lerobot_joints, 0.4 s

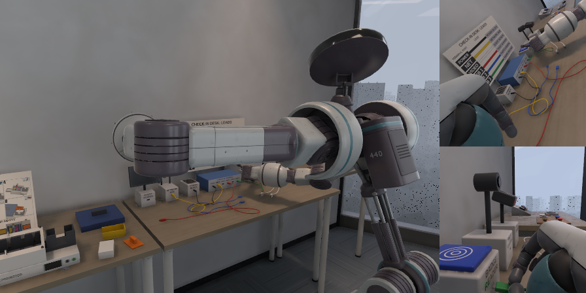R joints 70 20 -49 59 -23 -90 132, 950 -368 836, 57 -37 -73, -12 -92 37, 0, tips 23 48 132, 29 65 135, 9 56 78. L joints 58 95 -38 108 -55 48 128, 596 482 1088, 16 -10 -98, -60 78 -18, 10, tips 22 -37 154, 23 -79 155, 9 -55 93. Torso joints 482. Base. Camera -472 917 1425, 81 -55 -18, -56 -83 0
{"right_j1.pos": 70.3, "right_j2.pos": 19.9, "right_j3.pos": -48.9, "right_j4.pos": 59.1, "right_j5.pos": -23.4, "right_j6.pos": -90.3, "right_j7.pos": 131.5, "right_grip.pos": 0, "right_thumb_x.pos": 23.1, "right_thumb_y.pos": 48.0, "right_thumb_z.pos": 131.8, "right_index_x.pos": 29.0, "right_index_y.pos": 64.9, "right_index_z.pos": 134.8, "right_middle_x.pos": 9.0, "right_middle_y.pos": 56.0, "right_middle_z.pos": 77.5, "left_j1.pos": 57.8, "left_j2.pos": 94.5, "left_j3.pos": -38.2, "left_j4.pos": 108.2, "left_j5.pos": -54.9, "left_j6.pos": 48.4, "left_j7.pos": 128.5, "left_grip.pos": 8, "left_thumb_x.pos": 22.0, "left_thumb_y.pos": -36.8, "left_thumb_z.pos": 153.7, "left_index_x.pos": 23.2, "left_index_y.pos": -78.9, "left_index_z.pos": 155.0, "left_middle_x.pos": 8.7, "left_middle_y.pos": -54.6, "left_middle_z.pos": 93.1, "t1.pos": 481.7, "forward.pos": 0.0, "left.pos": 0.0, "turn_left.pos": 0.0}

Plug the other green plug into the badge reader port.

{"right_j1.pos": 68.2, "right_j2.pos": 22.0, "right_j3.pos": -45.9, "right_j4.pos": 64.2, "right_j5.pos": -20.1, "right_j6.pos": -88.1, "right_j7.pos": 132.1, "right_grip.pos": 0, "right_thumb_x.pos": 24.6, "right_thumb_y.pos": 53.7, "right_thumb_z.pos": 129.8, "right_index_x.pos": 29.9, "right_index_y.pos": 59.3, "right_index_z.pos": 131.9, "right_middle_x.pos": 8.9, "right_middle_y.pos": 54.8, "right_middle_z.pos": 83.9, "left_j1.pos": 57.8, "left_j2.pos": 94.6, "left_j3.pos": -38.2, "left_j4.pos": 108.3, "left_j5.pos": -54.9, "left_j6.pos": 48.4, "left_j7.pos": 128.5, "left_grip.pos": 8, "left_thumb_x.pos": 21.8, "left_thumb_y.pos": -36.9, "left_thumb_z.pos": 153.7, "left_index_x.pos": 22.3, "left_index_y.pos": -79.5, "left_index_z.pos": 154.9, "left_middle_x.pos": 8.9, "left_middle_y.pos": -54.6, "left_middle_z.pos": 92.9, "t1.pos": 481.7, "forward.pos": 0.0, "left.pos": 0.0, "turn_left.pos": 0.0}
